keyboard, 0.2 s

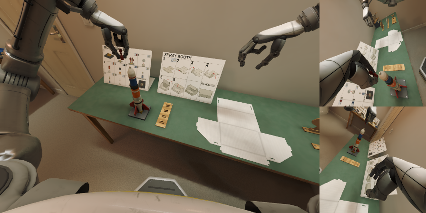R 374 219 416, 0 100 0, -84 0 54, 40, tips 14 23 134, 26 78 135, 7 79 135, -11 44 72. L -165 202 462, -1 100 -1, -97 -1 -23, 1, tips 17 -39 134, 17 -64 135, 7 -48 68, -11 -46 61. Base. Camera 591, 0 76 65, 100 0 0

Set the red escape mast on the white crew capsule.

L> d20 f10 s2 x1
